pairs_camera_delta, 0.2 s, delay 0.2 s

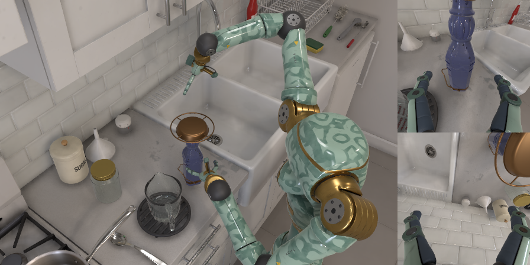R -24 -165 1303, -29 54 79, -37 70 -61, 83, tips 0 -60 90, 0 60 90. L 9 108 1289, -28 -35 89, 95 -21 22, 83, tips 0 47 96, 0 -47 97. Camera 1128, 1 -72 -70

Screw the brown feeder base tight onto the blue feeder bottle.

R: position x=+0 y=+0 z=+0 thumb thumb_x=+0 thumb_y=+0 thumb_z=+0 index index_x=+0 index_y=+1 index_z=+1 | L: position x=+24 y=+6 z=-49 rotation rx=+0.0 ry=+0.0 rz=+0.1 index index_x=+0 index_y=-1 index_z=+0
